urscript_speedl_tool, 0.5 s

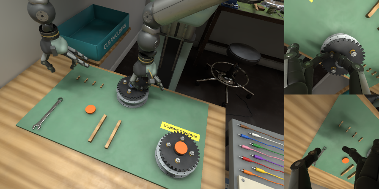R -293 481 533, 0 100 1, 94 0 35, 58, tips 0 -39 145, 23 103 129, 0 37 146, -23 101 131. L 53 523 493, 0 100 0, -98 0 -21, 10, tips 0 15 144, 23 -89 140, 0 -13 146, -23 -89 140. Base. Camera 626, 8 76 65, 99 -10 0

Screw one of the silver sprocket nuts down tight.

speedl(in_tool([0.000, 0.000, 0.000, 0.00, 0.00, 0.00]), a=5) # right
rq_move(137) # right
set_thumb([0.000, 0.000, 0.000]) # right
set_index([0.000, 0.000, 0.000]) # right
set_middle([0.000, 0.000, 0.000]) # right
set_ring([0.000, 0.000, 0.000]) # right
speedl(in_tool([-0.002, 0.001, 0.000, 0.01, 0.00, -2.18]), a=5) # left
rq_move(221) # left
set_thumb([0.000, 0.006, 0.002]) # left
set_index([0.000, -0.017, -0.014]) # left
set_middle([0.000, -0.008, 0.003]) # left
set_ring([0.000, -0.012, -0.010]) # left
set_base([0.000, 0.000, 0.000])
